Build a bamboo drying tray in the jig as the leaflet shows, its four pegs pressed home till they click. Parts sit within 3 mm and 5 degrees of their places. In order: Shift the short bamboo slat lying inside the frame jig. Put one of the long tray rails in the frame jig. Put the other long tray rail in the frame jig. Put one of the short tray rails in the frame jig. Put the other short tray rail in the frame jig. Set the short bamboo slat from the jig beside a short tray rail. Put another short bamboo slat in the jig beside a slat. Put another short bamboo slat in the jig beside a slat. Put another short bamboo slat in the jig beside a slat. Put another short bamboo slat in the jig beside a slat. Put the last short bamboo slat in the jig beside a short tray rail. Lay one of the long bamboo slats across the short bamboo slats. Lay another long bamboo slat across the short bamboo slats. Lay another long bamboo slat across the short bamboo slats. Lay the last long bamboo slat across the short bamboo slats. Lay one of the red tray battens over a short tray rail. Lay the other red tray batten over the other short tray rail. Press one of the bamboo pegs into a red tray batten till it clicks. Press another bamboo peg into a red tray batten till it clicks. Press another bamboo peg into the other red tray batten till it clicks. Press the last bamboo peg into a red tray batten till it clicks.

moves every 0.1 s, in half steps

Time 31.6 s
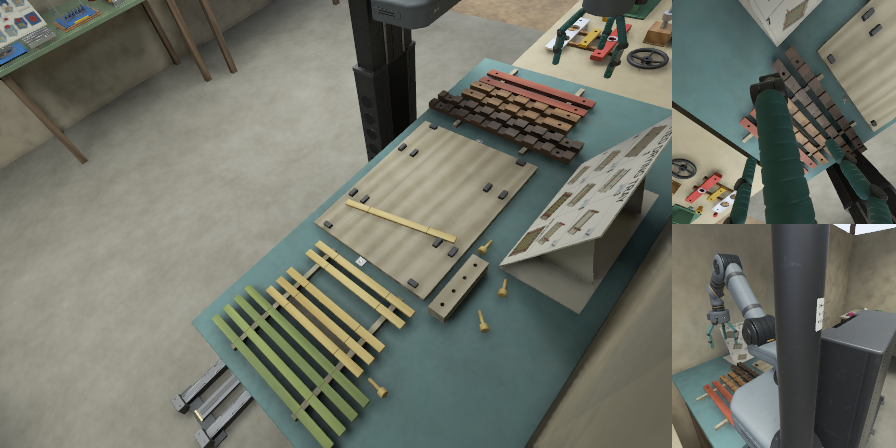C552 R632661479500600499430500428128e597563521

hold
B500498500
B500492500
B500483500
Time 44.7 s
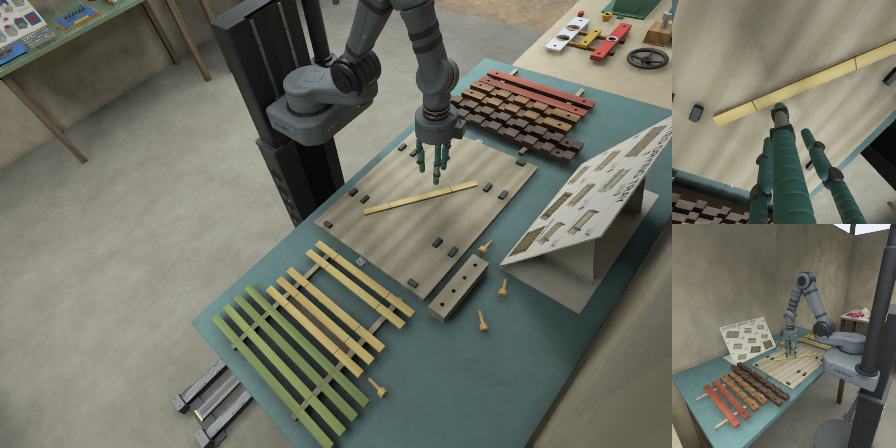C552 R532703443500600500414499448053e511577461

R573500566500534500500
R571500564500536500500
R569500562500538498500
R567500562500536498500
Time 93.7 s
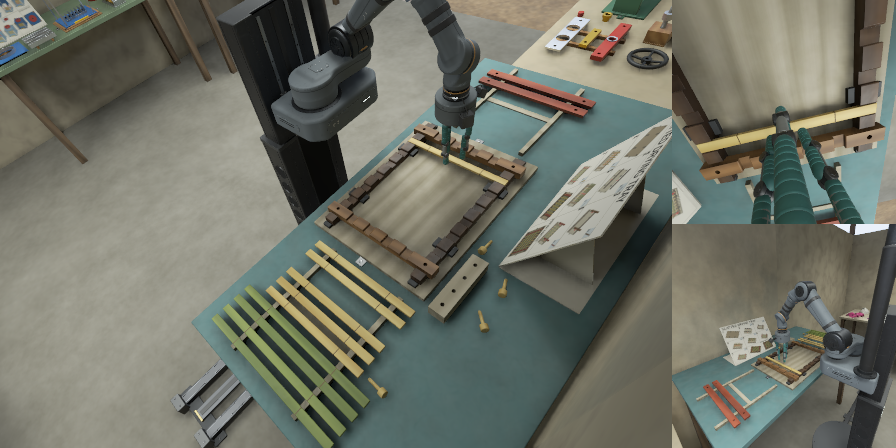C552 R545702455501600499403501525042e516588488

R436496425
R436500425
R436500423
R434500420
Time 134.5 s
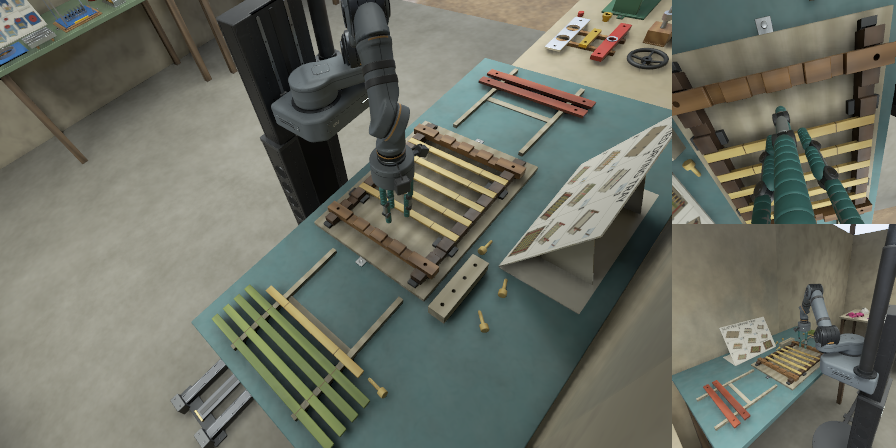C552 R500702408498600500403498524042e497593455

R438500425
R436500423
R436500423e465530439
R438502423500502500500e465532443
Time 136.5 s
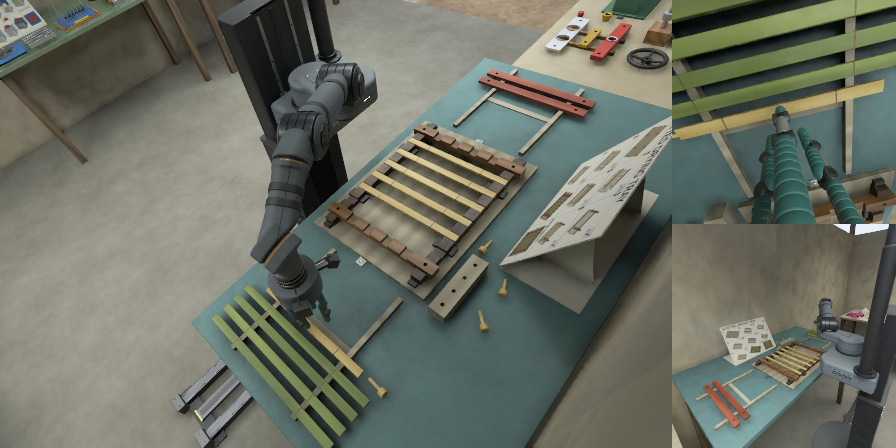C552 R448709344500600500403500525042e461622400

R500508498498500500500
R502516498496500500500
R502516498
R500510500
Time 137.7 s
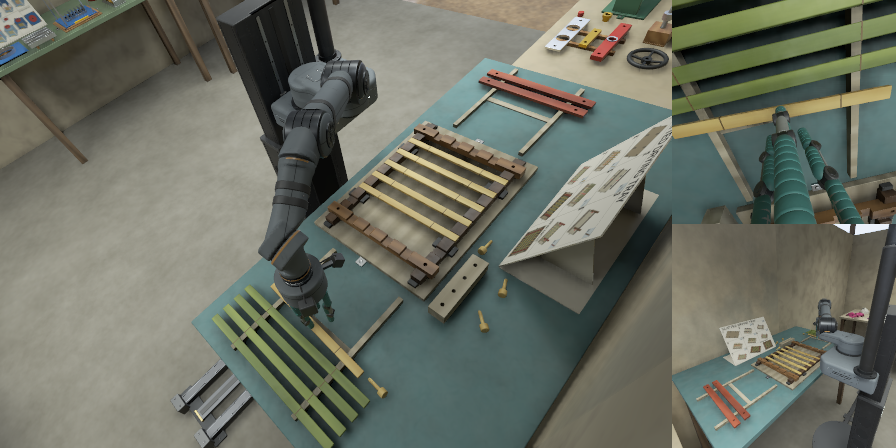C552 R450712346499600498403500525042e463623402

R493494493
R485492487
R481494484
R485496485
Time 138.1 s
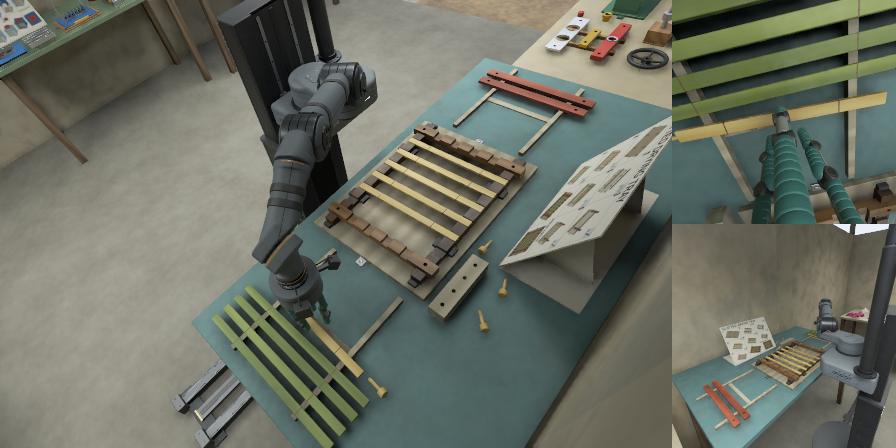C552 R447710344500600499403500525042e461624400

R493498491
hold
hold
R502504500500504500500
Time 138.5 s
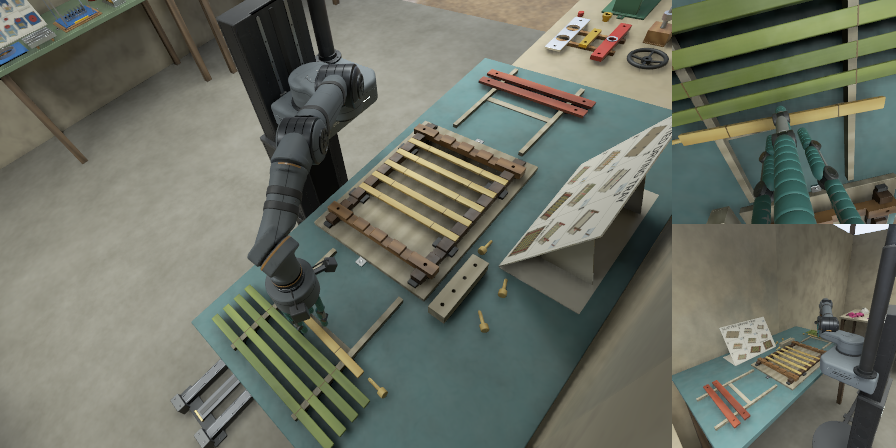C552 R446710342500600499403500525042e460624399

R502508500500508500500
R502514500500508500500
R502518500
R500512500
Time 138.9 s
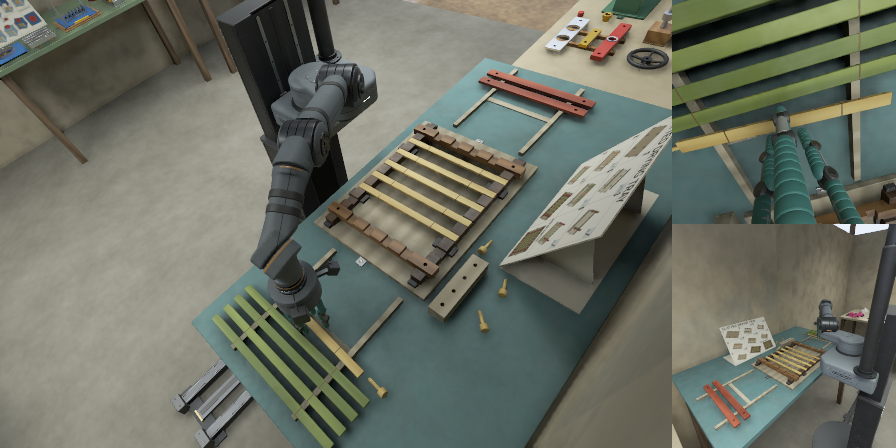C552 R447712343500600499405500530042e460626399

R500504500
hold
hold
R500500500500500500478
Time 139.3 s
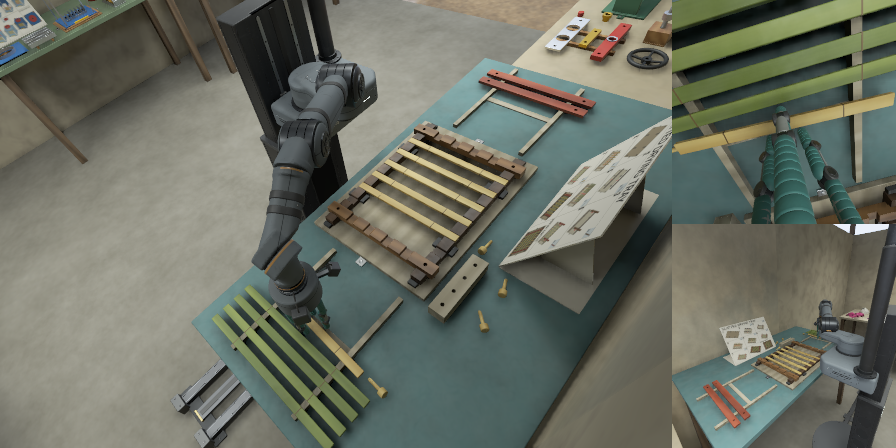C552 R447713343500600499405500530042e460626399

hold
hold
hold
hold
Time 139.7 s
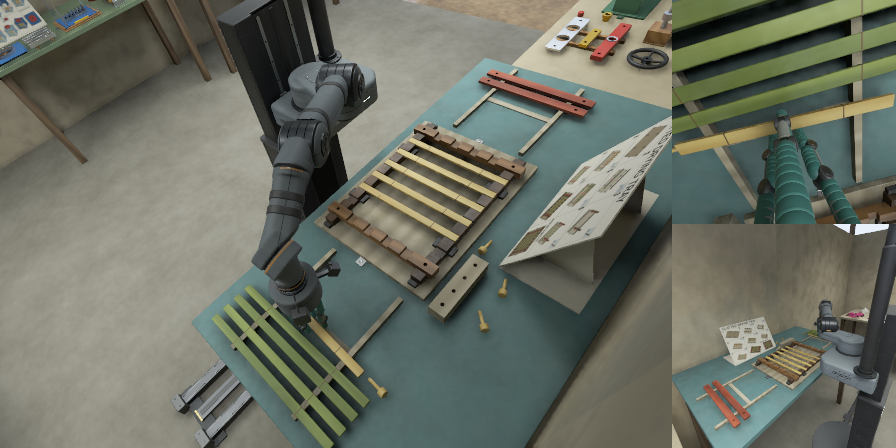C552 R447713343500600499405500530031e460626399

hold
hold
hold
R500498500
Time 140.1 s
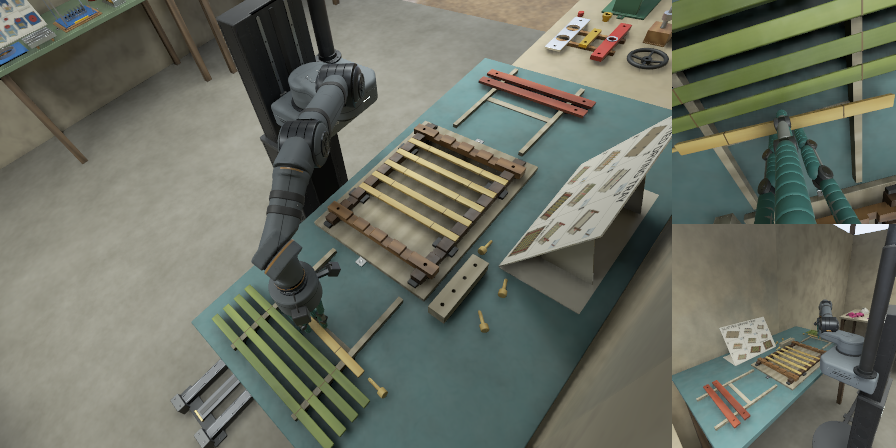C552 R447713343500600499405500530030e460626399

R500488500
R500474500
R505464506
R513460517
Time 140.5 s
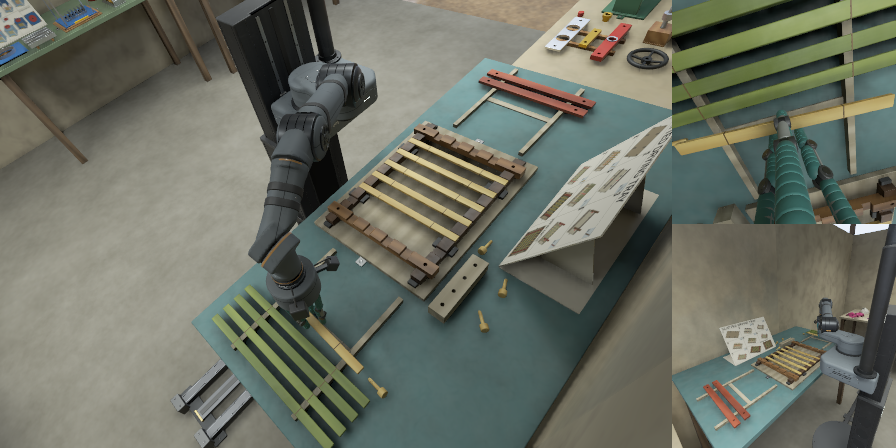C552 R448707344500600499405500530030e461623400

R533462543500498500500
R553470567
R566482580502498500500
R567492584504498500500e556464571
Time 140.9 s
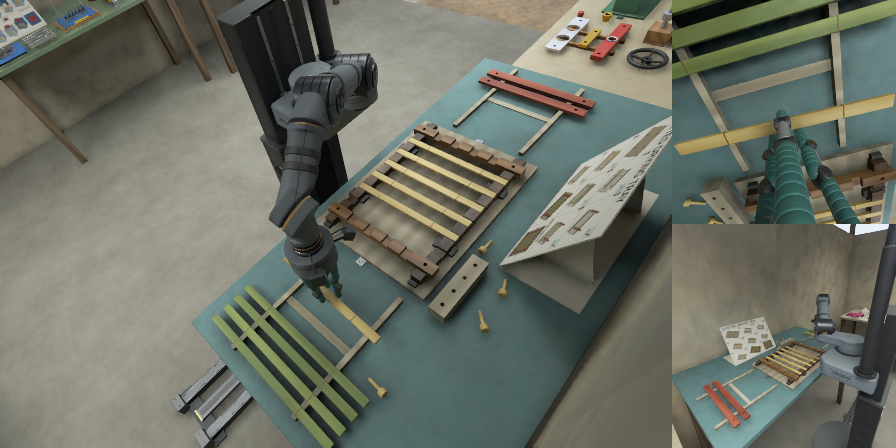C552 R459702358500600498404501529030e470612412

R565500584e553470567
R565500586504498500500e549472568
R567500586504496502500e549468568
R567500586
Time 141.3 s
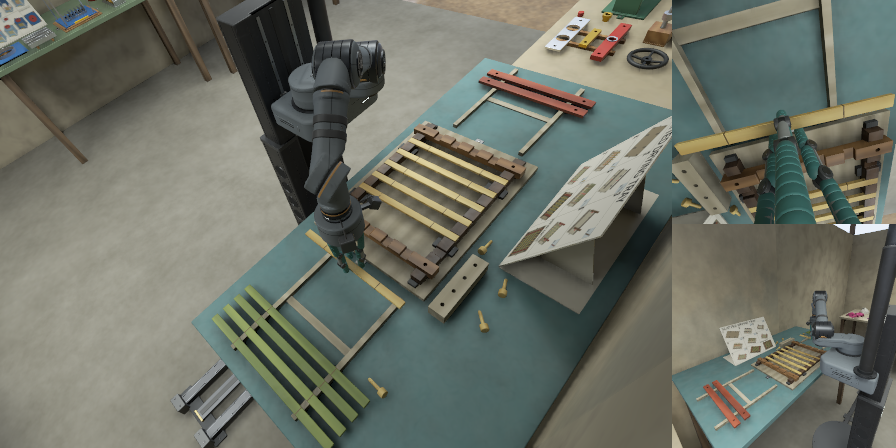C552 R474702377500600499404500527030e481605429

R567500586504498500500
R565500586
R563500583502496500500
R564500581
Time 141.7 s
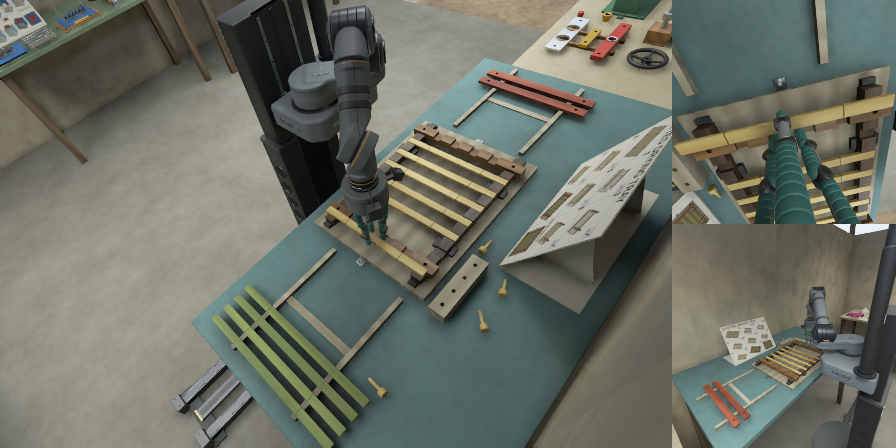C552 R488702395500600499403500525030e489598444

R560504577
R553508567e524494548
R538514547
R524518530
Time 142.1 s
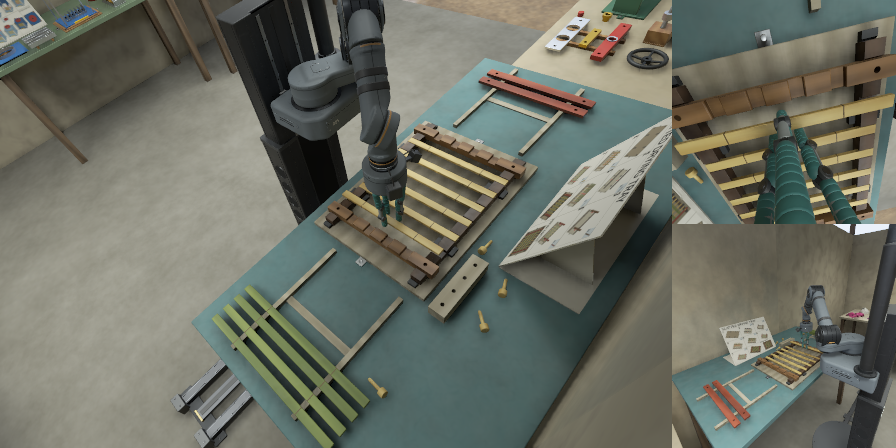C552 R499704408500600500403500525030e495595455

R511514515
R504504502
hold
hold
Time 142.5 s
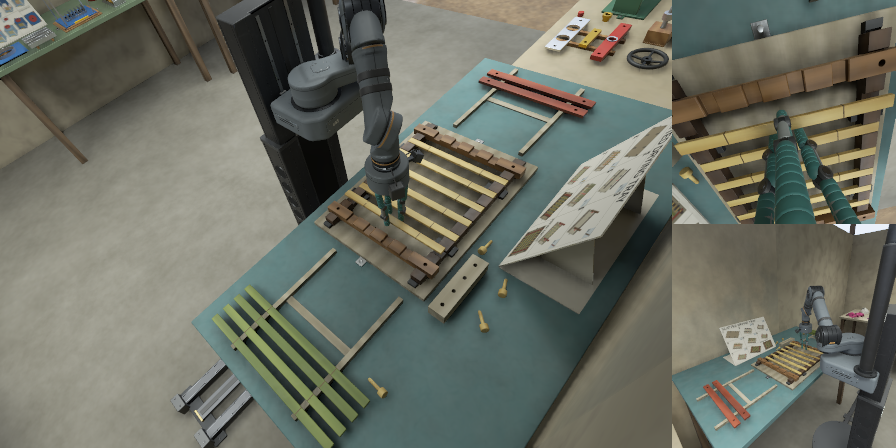C552 R500706409500600500403500525030e496596456

R500504498498498500500
R500510498498496500500
R500514500498498500500
R500514500
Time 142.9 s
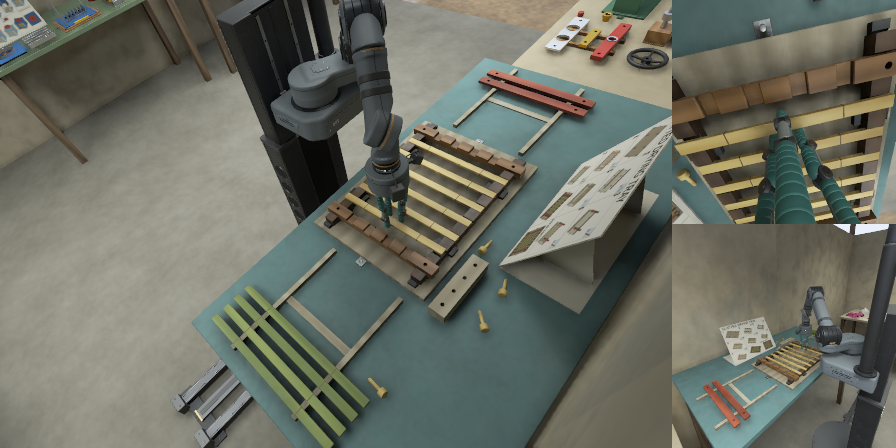C552 R500708409500600499403501523030e496597455

R500512500
R500512500
R500510500
R500506500498498498510
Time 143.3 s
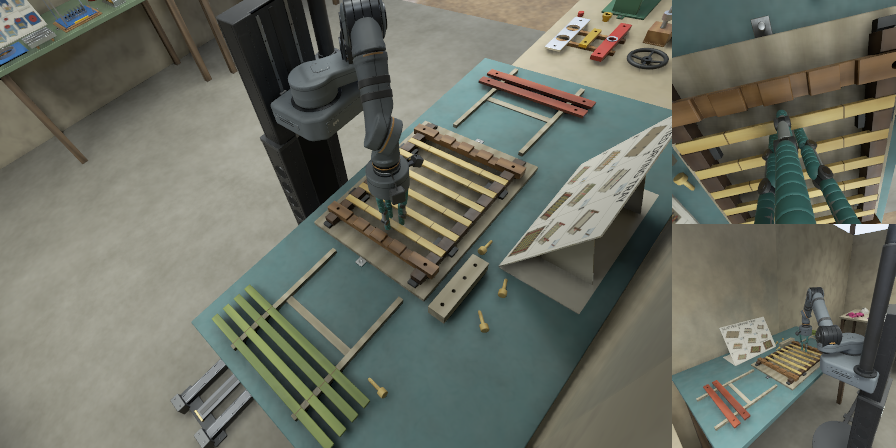C552 R500710409500600498403501524030e496598455

R500502500500498500509
hold
hold
hold
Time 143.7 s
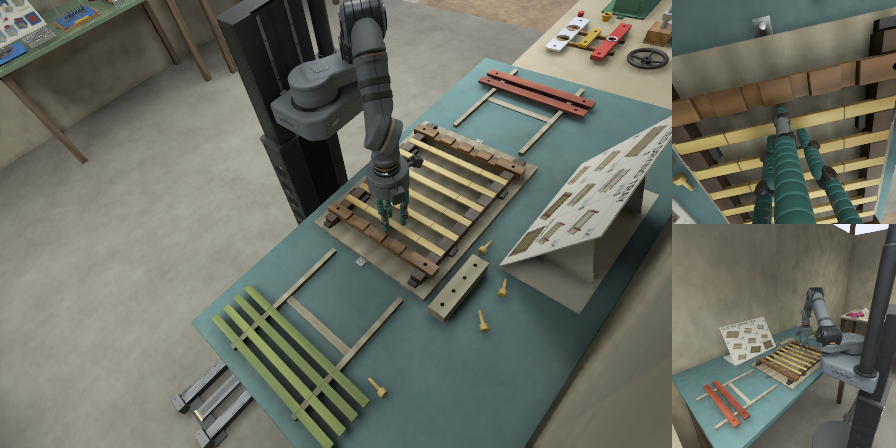C552 R500710409500600499403501523039e496598455

hold
R500484498
R500470498
R500466500
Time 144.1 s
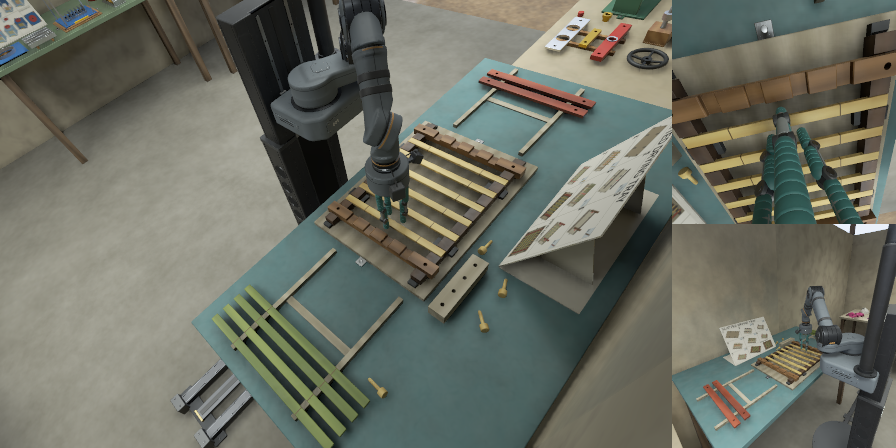C552 R500706409500600498403501523039e495596456

R500470502
R500482500
hold
R500500500
hold
B500499500
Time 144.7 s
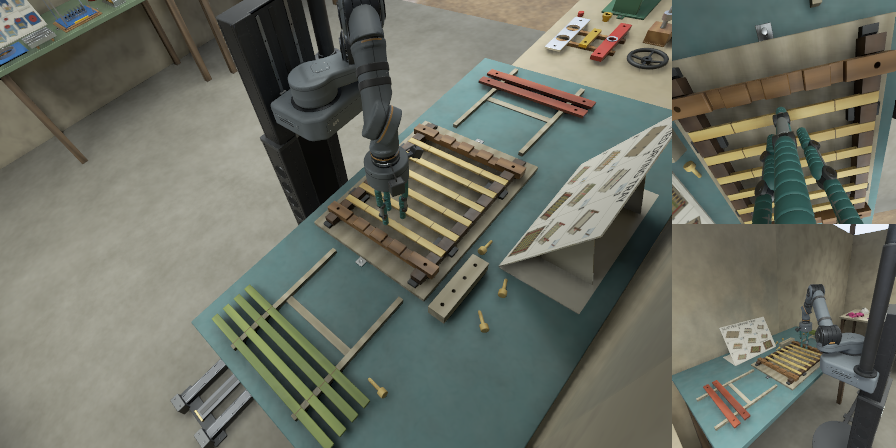C552 R500703409500600498403501523039e495594457

B500492500
B500479500
B500465500
B500453500
